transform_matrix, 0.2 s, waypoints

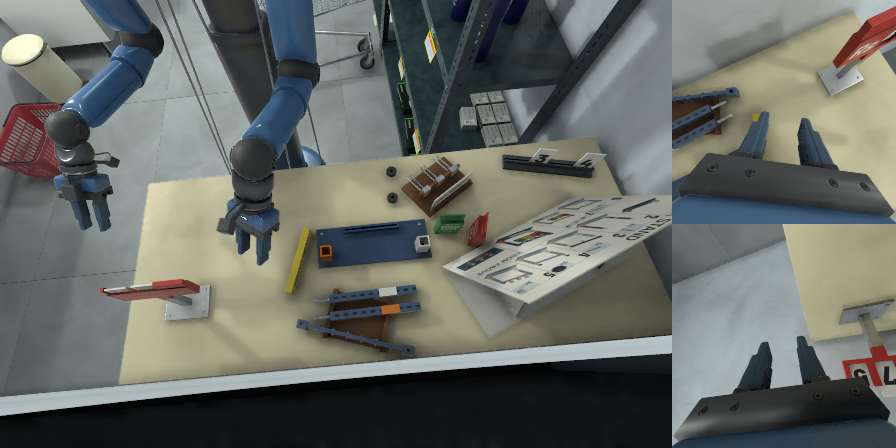R 482 -260 136, 67 -4 -74, -1 100 -7, 36. L 537 150 170, 50 -16 -85, -44 -90 -9, 42. Base. Camera 740 387 848, -38 -9 -92, -8 99 -6
right matrix: -0.746 -0.010 0.666 0.482 -0.052 0.998 -0.043 -0.260 -0.664 -0.066 -0.745 0.136; gripper: 0.036
left matrix: 0.746 -0.436 0.504 0.537 -0.415 -0.896 -0.161 0.150 0.521 -0.089 -0.849 0.170; gripper: 0.042
base: 0.000 0.000 0.000

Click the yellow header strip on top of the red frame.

right matrix: -0.741 -0.009 0.671 0.482 -0.045 0.998 -0.036 -0.260 -0.670 -0.057 -0.740 0.136
left matrix: 0.769 -0.303 0.563 0.525 -0.280 -0.951 -0.130 0.180 0.575 -0.058 -0.816 0.143
base: 0.000 -0.001 0.000
